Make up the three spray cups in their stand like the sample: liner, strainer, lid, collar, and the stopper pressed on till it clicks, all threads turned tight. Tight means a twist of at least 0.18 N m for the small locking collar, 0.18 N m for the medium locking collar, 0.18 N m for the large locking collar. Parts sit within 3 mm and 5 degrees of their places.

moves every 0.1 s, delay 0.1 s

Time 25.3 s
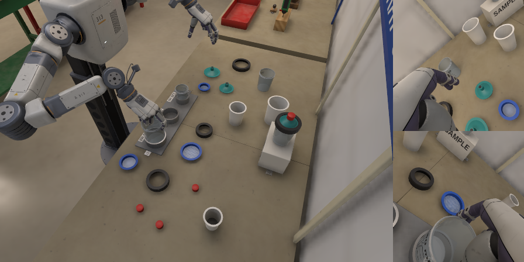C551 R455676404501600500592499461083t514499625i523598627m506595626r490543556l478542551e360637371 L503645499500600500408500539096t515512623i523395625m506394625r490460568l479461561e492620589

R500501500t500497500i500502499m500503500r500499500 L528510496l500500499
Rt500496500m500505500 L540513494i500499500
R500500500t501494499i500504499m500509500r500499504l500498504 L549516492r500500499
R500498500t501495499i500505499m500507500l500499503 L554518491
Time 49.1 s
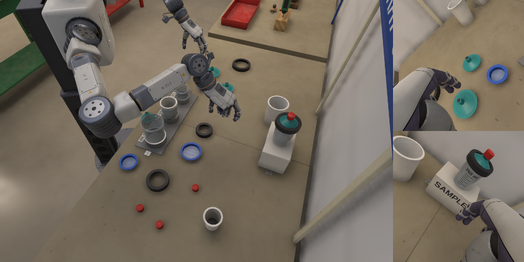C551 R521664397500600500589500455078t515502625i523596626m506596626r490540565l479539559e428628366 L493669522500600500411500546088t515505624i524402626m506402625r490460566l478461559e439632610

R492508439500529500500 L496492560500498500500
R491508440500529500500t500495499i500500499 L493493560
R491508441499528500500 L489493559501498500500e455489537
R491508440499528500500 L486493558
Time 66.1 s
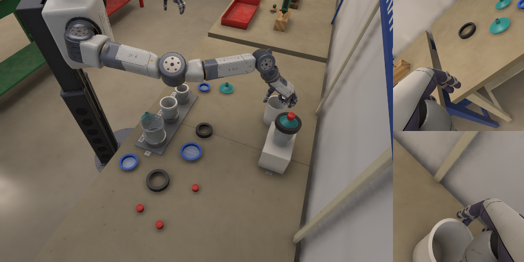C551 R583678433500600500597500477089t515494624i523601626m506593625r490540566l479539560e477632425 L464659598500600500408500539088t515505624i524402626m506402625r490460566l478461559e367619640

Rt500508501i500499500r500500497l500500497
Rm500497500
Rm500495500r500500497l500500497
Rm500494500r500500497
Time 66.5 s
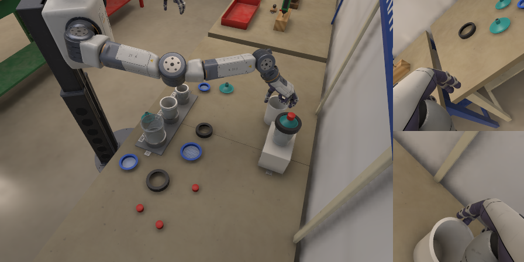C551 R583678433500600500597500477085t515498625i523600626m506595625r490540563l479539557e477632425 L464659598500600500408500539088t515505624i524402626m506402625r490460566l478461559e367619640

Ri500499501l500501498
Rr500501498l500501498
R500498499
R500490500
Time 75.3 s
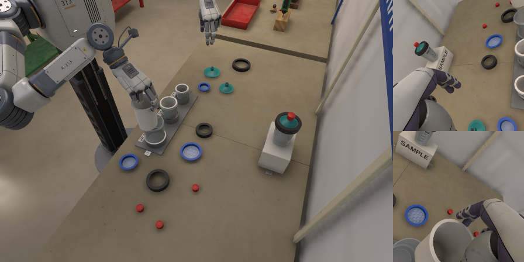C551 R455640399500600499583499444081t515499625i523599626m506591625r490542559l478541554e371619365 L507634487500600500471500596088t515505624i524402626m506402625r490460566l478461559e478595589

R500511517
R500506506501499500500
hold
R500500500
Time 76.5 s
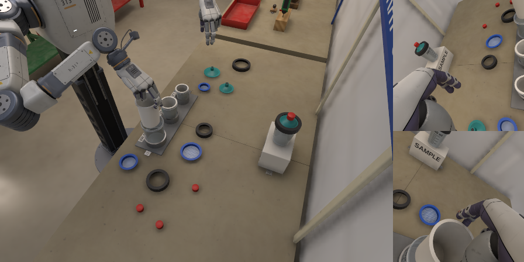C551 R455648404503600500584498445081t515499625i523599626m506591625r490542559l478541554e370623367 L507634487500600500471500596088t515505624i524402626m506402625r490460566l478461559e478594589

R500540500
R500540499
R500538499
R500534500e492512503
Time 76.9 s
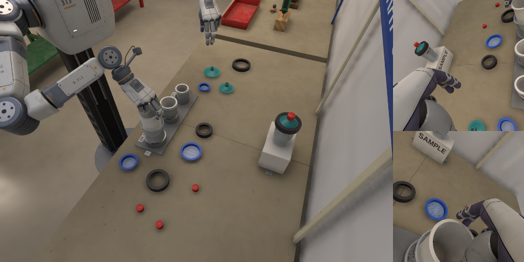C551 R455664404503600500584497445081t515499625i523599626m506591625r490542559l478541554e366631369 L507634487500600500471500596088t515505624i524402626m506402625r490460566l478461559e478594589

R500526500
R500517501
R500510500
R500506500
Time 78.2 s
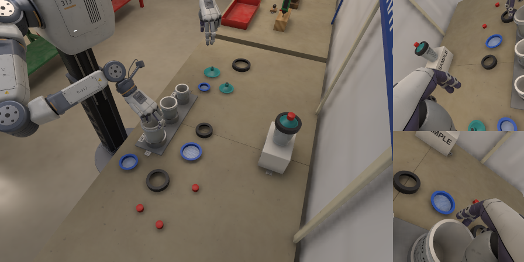C551 R455673404504600500584497445084t515497624i523600626m506594625r490542559l478541554e364634370 L507634487500600500471500596088t515505624i524402626m506402625r490460566l478461559e478595589

Rt500493499i500504499m500512500r500500502l500500501
R500499500t500493499i500504499l500500502
R500495500500500502500i500501500l500500503
R499489498500500504500r500500502l500500502
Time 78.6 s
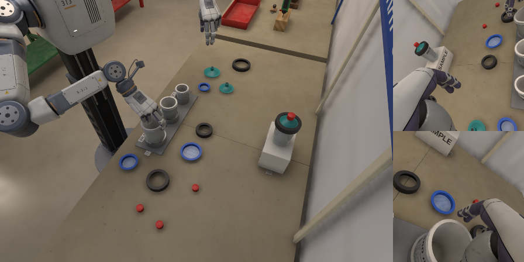C551 R455673404503600500584498445096t514490624i523604625m506604626r490542561l478541556e364634370 L507634487500600500471500596088t515505624i524402626m506402625r490460566l478461559e478595589

R495486493r500500502l500500502
R488487486t501500500r500500502
R480497478r500500502
R474509471i500501500
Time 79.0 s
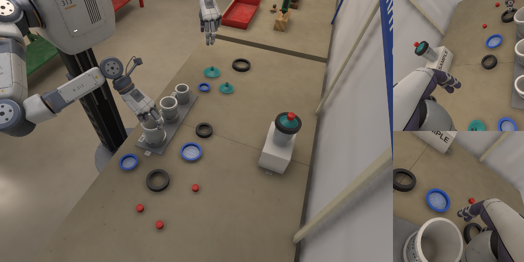C551 R451668399500600500584500445096t515490623i523604625m506605625r490542564l478540558e360631367 L508634487500600500471500596088t515505624i524402626m506402625r490460566l478461559e478595589

R471521469l501499501e456495493
R472527468r500499501e456495496
R473531469e458496499
R473533470r500499501l501499501e461496501
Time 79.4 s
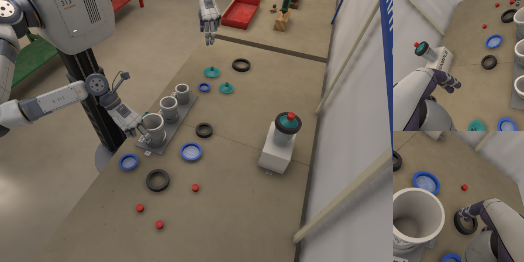C551 R439680385500600500584500445096t515490623i523603625m506605625r490541565l478539559e343629365 L507634487500600500471500596088t515505624i524402626m506402625r490460566l478461559e478594589

R475532473
R479528477
R486521484
R492514491
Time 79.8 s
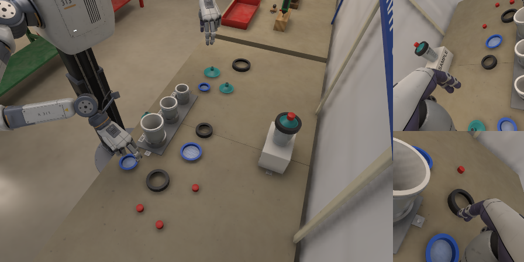C551 R431690376500600500584500445096t515490623i523603625m506605625r490540566l479539560e332628366 L507634487500600500471500596088t515505624i524402626m506402625r490460566l478461559e478594589

R497507496
R499503499
hold
hold
R500509500t500508501i501496500m500496500
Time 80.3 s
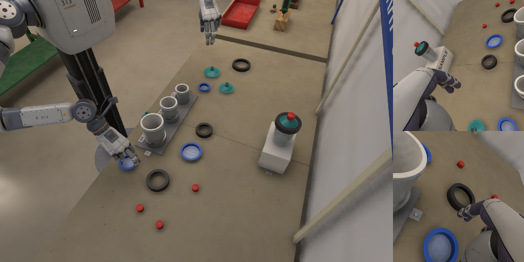C551 R431691376500600500584500445096t515490623i523603625m506605625r490540566l479539560e331629366 L507634487500600500471500596088t515505624i524402626m506402625r490460566l478461559e478594589

R500518500i501496500
R499523501i500498500m500495500
R500522500m500495500
R500519500i500504498
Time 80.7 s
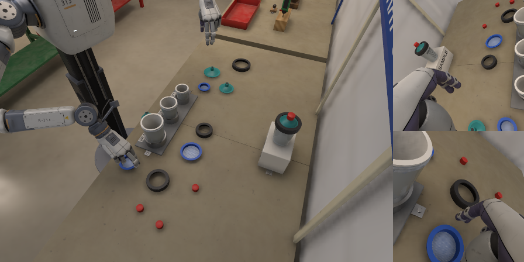C551 R431698376500600500584500445085t515498625i523595627m506600625r490540566l479539560e331632368 L507634487500600500471500596088t515505624i524402626m506402625r490460566l478461559e478594589

R500513500i501507498m501500500
R500507501t500505501i500506499m500499500r500500499l500501499
R500502500t499500500i500504498r500500501l500501500
Rt500499500i500501499r500500501
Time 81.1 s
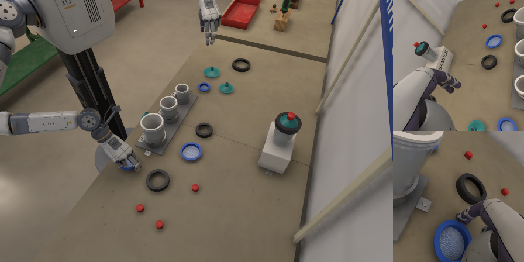C551 R431702376500600500584500445084t515500625i523599626m506597625r490540565l479539559e331634368 L507634487500600500471500596088t515505624i524402626m506402625r490460566l478461559e478594589

Ri500498499l500500501
Rt500501500i500501500m500499500l500499500
Rt500503500i500497500m500496500
Rt500503500i500495500m500495500
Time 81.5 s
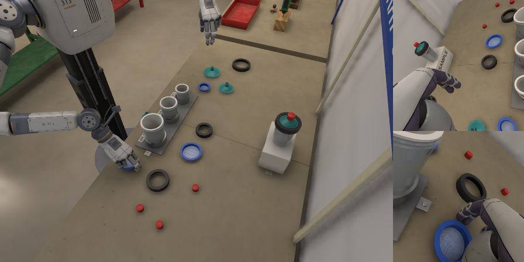C551 R431702376500600500584500445082t515500625i523599626m506595625r490540566l478539560e331633368 L507634487500600500471500596088t515505624i524402626m506402625r490460566l478461559e478594589

R500499500t500503500i500496500m500495500
Rt500503500i500496500m500495500
Rt500503500i500496500m500495500
Rt500503500m500495500
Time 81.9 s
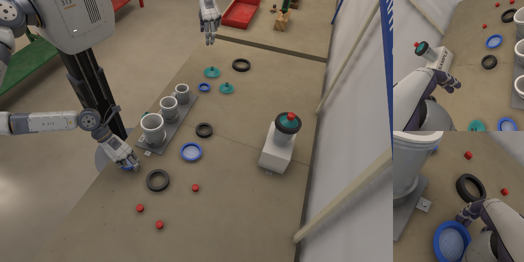C551 R431702376500600500584500445072t515503625i523592626m506589625r490540566l478539560e331633368 L507634487500600500471500596088t515505624i524402626m506402625r490460566l478461559e478594589

Rt500498500i501496500m501500500
Ri501496500m500501500
Ri500496500
Rt500499500i500496500
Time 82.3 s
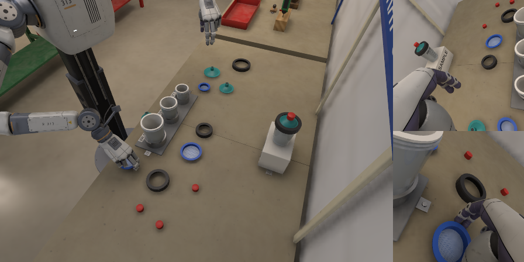C551 R431702376500600500584500445072t515501625i524588626m506589625r490540566l478539560e331633368 L507634487500600500471500596088t515505624i524402626m506402625r490460566l478461559e478594589

Rt500499500i500496500
Rt500503500i500499500m500498500r500500499
R500497500t500505501i500501500r500500497l501501498
R500492501m500498500
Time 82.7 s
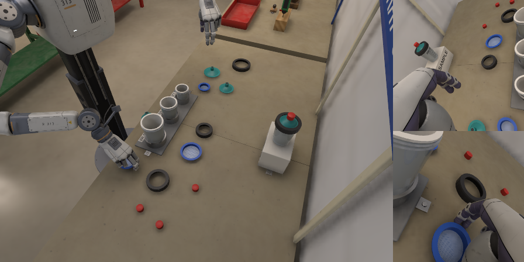C551 R431701376500600500584500445071t515502625i524587626m506588626r490540565l479539558e331633368 L507634487500600500471500596088t515505624i524402626m506402625r490460566l478461559e478594589

R502480503t500504500i499498500m500498500r500500497l501500497
R504467507t500502500i499497500r500500497l500500498e503488493
R508455512500499500500r500501498l500501498e508485491
R511449517500498500500r500501498
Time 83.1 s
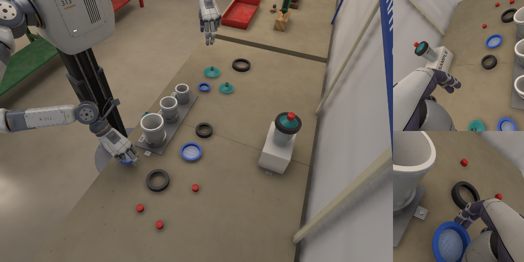C551 R432690378500600500584500446070t515502625i523587625m506587626r490540562l479540556e332629366 L507634487500600500471500596088t515505624i524402626m506402625r490460566l478461559e478595589

R514447521500498500500t500503500
R515449523500498501500i500498500
R518456528500497501500
R522468533500497500500e538499498
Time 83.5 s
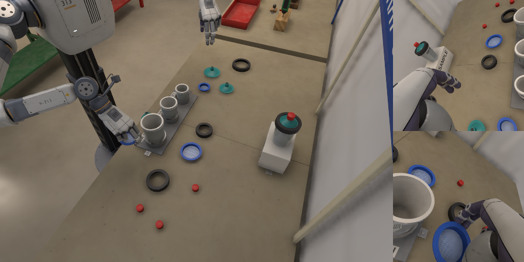C551 R439669389500600500586500449070t515502625i524587625m506587626r490541561l479540555e341626364 L507634487500600500471500596088t515505624i524402626m506402625r490460566l478461559e478595589

R527482540500497500500e547505503
R531495546500496500500e552511508
R533502550500495500500e554515514
R533505551500495500500e553515518
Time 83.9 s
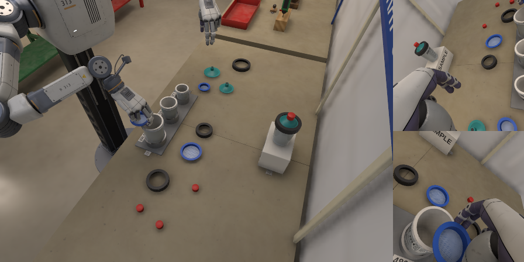C551 R449666405500600500588500453070t515502625i524587625m506587626r490541561l479540555e361630367 L507634487500600500471500596088t515505624i524402626m506402625r490460566l478461559e478595589

R533505551500496500500e553513522
R533506550500496500500e552511525
R531506548500496500500
R528508542500496500500
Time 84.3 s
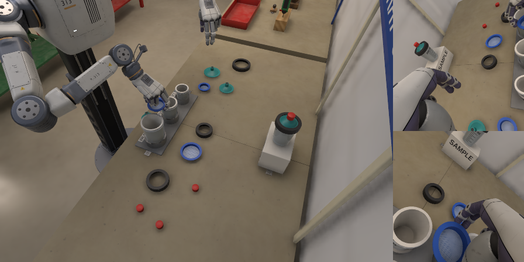C551 R462668425500600500591500458070t515502625i524587625m506587626r490541561l479540555e381634377 L507634487500600500471500596088t515505624i524402626m506402625r490460566l478461559e478595589

R521509533
R513509521501498499500
R506506510
hold
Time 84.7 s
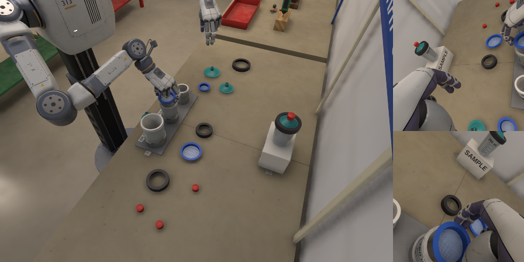C551 R468672435500600500592500461070t515502625i524587625m506587626r490541561l479540555e389637383 L507634487500600500471500596088t515505624i524402626m506402625r490460566l478461559e478595589

R500500500500500500500
hold
hold
hold
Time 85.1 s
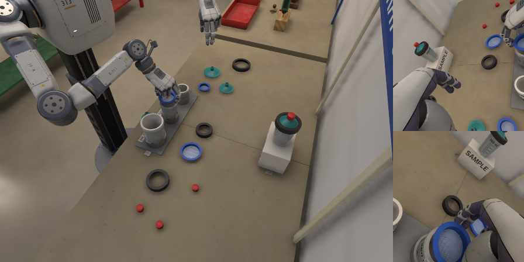C551 R468672435500600500592500461070t515502625i524587625m506587626r490541561l479540555e389637384 L507634487500600500471500596088t515505624i524402626m506402625r490460566l478461559e478595589

R501502499498500501500
R502504499496500502500
R502505500496500502500
R501505500
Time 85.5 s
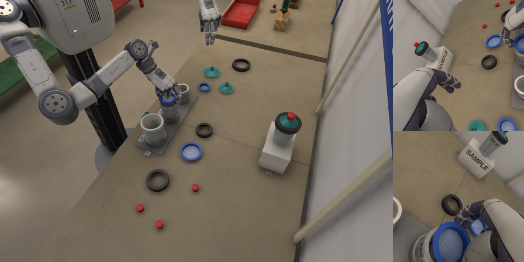C551 R468673435498600496592500461070t515502625i524587625m506587626r490541561l479540555e391637385 L507634487500600500471500596088t515505624i524402626m506402625r490460566l478461559e478595589

R500506500
R500507499t501504500i500497500
R500506499
R500506500
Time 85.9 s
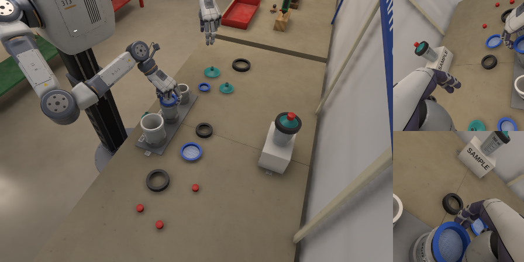C551 R469675434498600496592500461070t515502624i524587625m506587626r490541561l479540555e390638385 L507634487500600500471500596088t515505624i524402626m506402625r490460566l478461559e478595589

R500506500
R500506500
R500505500
R500505500e500499499
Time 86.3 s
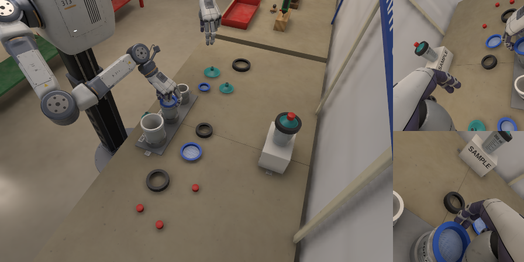C551 R469677434498600496592500461070t515502624i524587625m506587626r490541561l479540555e390639385 L507634487500600500471500596088t515505624i524402626m506402625r490460566l478461559e478595589

R500506500
R500505500
R500504500
R500502500
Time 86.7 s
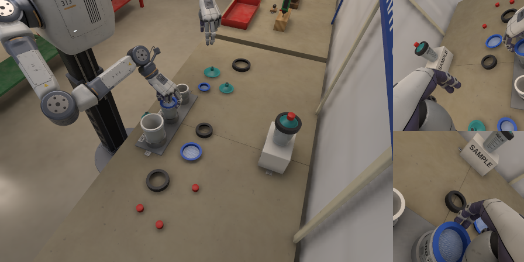C551 R468679435498600496592500461070t515502624i524586625m506587626r490541561l479540555e390639385 L507634487500600500471500596088t515505624i524402626m506402625r490460566l478461559e478595589

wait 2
Rt500502500i500499500
R500502500t500499500i500500501m500499500
Rt500498500i500502500m500502500
Rt500496500i500504500m500505500
Rt500491500i500513500m500513500r500500501l500500501
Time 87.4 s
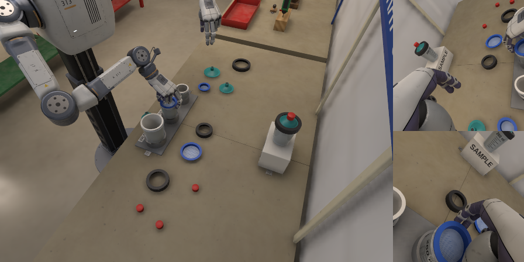C551 R468680435498600496592500461072t515500624i524587626m506588626r490541561l479540555e389639385 L507634487500600500471500596088t515505624i524402626m506402625r490460566l478461559e478595589

R500498500t500489499i500515499m500516500r500500502l500500502
R500493499502500499500t500493499i500511499
R501487498504500498500r500500502l500500502
R503481493504500498500r500500502
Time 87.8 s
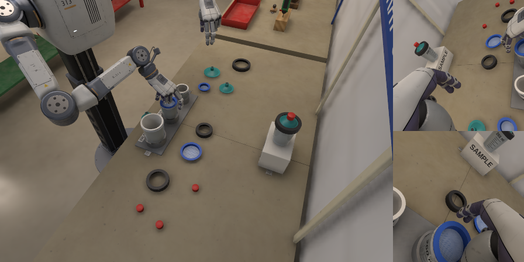C551 R468678434499600497592500461096t515489624i524604625m506604626r490541563l478540557e389639384 L507634487500600500471500596088t515505624i524402626m506402625r490460566l478461559e478595589

R507479486r500500502
R513486473r500500502l500499501
R518497463e494488489
R521508457r500499501e492491490
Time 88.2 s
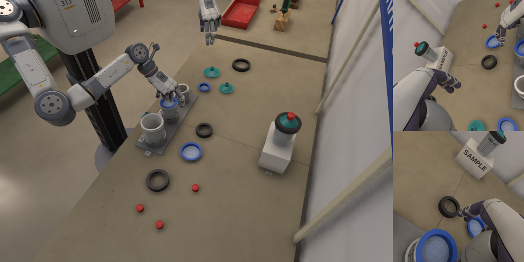C551 R472672427500600500592500461096t515489623i524604625m506604626r490541565l478540559e387635381 L507634487500600500471500596088t515505624i524402626m506402625r490460566l478461559e478595589

R522514454l501500501e493494492
R522519454e494498495
R522522455l501500501e497499497
R522523455
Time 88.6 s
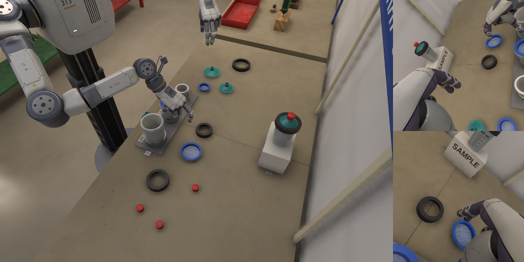C551 R481678410500600500592501461096t515489623i524604625m506604626r490540566l479540559e385633378 L507634487500600500471500596088t515505624i524402626m506402625r490460566l478461559e478595589

R521523457
R519523460
R516522466
R512517477
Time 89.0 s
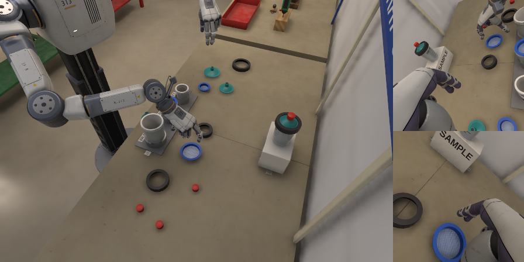C551 R489687393499600500592501461096t515489623i524604625m506604626r490540566l479539560e387634380 L507634487500600500471500596088t515505624i524402626m506402625r490460566l478461559e478595589

R507512488
R503507495
hold
hold
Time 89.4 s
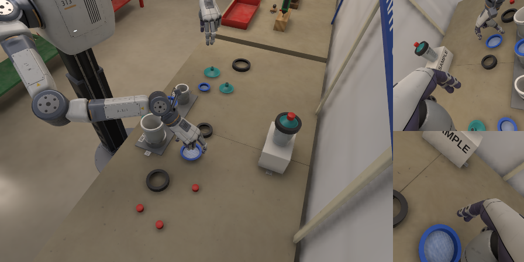C551 R492691388500600500592500461096t515489623i524604625m506604626r490540566l479539560e388634381 L507634487500600500471500596088t515505624i524402626m506402625r490460566l478461559e478595589

hold
R499508500t500502501i500499501m500499500l500500499
R499517501t500504501i499498501m500498500r500501498l500500498
R499523501t500502501r500501500l500499500
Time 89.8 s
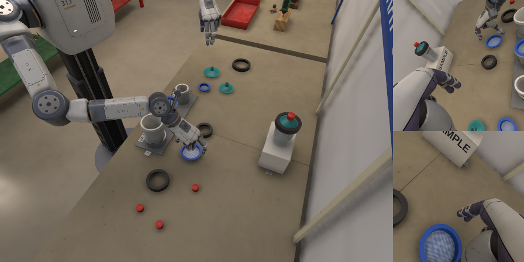C551 R492694388500600500592500461096t515491624i524603625m506604626r490540566l479539559e388636382 L507634487500600500471500596088t515505624i524402626m506402625r490460566l478461559e478595589

R500522501t500499500i500501500m500500499r500500501l500500501
R500518500r500500501l500500501e501504504
R500513500t500499500m500501500
hold
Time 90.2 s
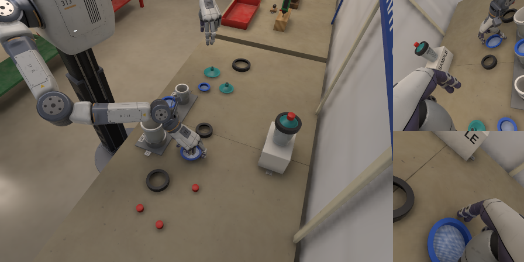C551 R492701388500600500592500461096t515490624i524604625m506604625r490540566l479539560e389638384 L507634487500600500471500596088t515505624i524402626m506402625r490460566l478461559e478595589

hold
R500500500
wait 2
Rt500506500i500496500m500495500
hold
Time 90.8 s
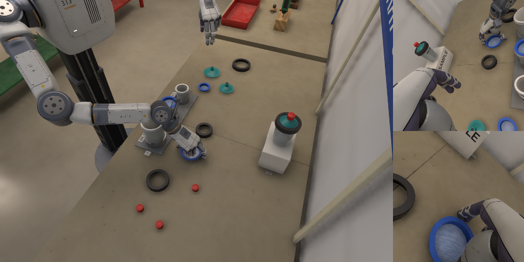C551 R492702388500600500592500461096t515492624i524602625m506603625r490540566l479539560e389638384 L507634487500600500471500596088t515505624i524402626m506402625r490460566l478461559e478595589

Ri500496500m500495500
Ri500495500m500495500
Ri500495500m500495500
R500501499t500495499i500501500m500495500
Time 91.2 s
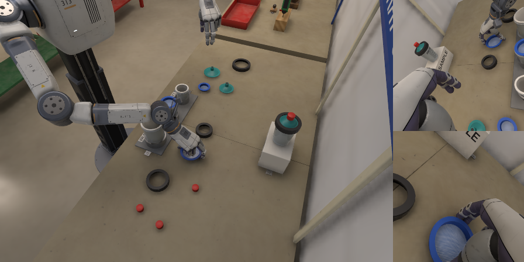C551 R492702388500600500592500461085t515497625i524596625m506596625r490540566l479539560e389638384 L507634487500600500471500596088t515505624i524402626m506402625r490460566l478461559e478595589

Rt500498499i500499500m500499500
R500500500t500503501i500497500m500499500r500500499l500500499
R500496501t500506501i500495500m500498500r500500497l500500497
R499491501
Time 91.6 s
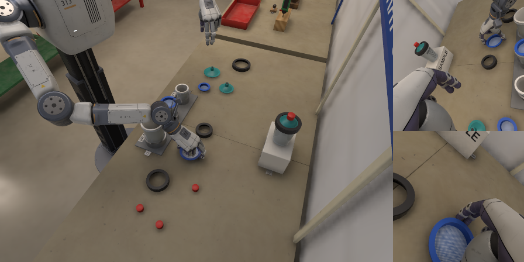C551 R492702388500600500592500461084t515495625i524594625m506594625r490540565l478539558e389638384 L507634487500600500471500596088t515505624i524402626m506402625r490460566l478461559e478595589

R497481501r500500497l501500497
R494469502r500501498l501501498
R489459504r500501498
R485453506t500504501e488482482
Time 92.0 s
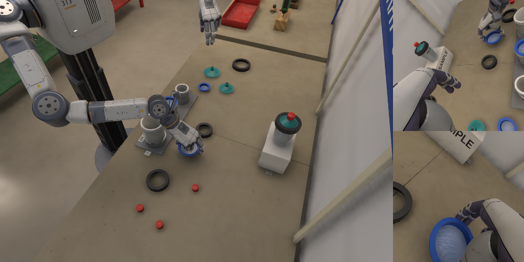C551 R490691389500600500592500461084t515495625i524594625m506594625r490541562l479540555e386635380 L507634487500600500471500596088t515505624i524402626m506402625r490460566l478461559e478595589

R481452508
R478452509
R473458512
R468465514
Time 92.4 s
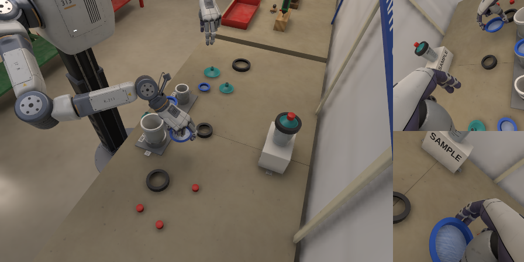C551 R479671393501600500592499461084t515495625i524594625m506594625r490541561l479540555e380628373 L507634487500600500471500596088t515505624i524402626m506402625r490460566l478461559e478594589

R461476517
R455485519e472495487
R454493519
R458499518
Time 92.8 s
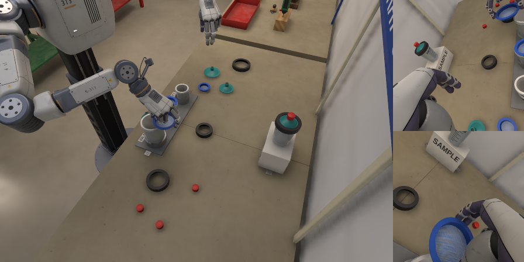C551 R464665399501600500592499461084t515495625i524594625m506594625r490541561l479540555e369627368 L507634487500600500471500596088t515505624i524402626m506402625r490460566l478461559e478595589

R468503514
R481505509
R491505504
hold
